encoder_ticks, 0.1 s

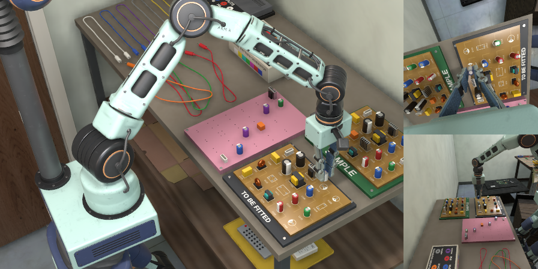R joints -15 43 -43 94 34 56 46, 540 -136 65, 0 0 -100, -100 -8 0, 17. Torso joints 363. Camera -176 -1094 1312, 28 68 -68, 89 -44 -7
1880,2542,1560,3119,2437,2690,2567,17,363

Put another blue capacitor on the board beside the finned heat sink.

1885,2554,1572,3127,2448,2668,2559,11,363
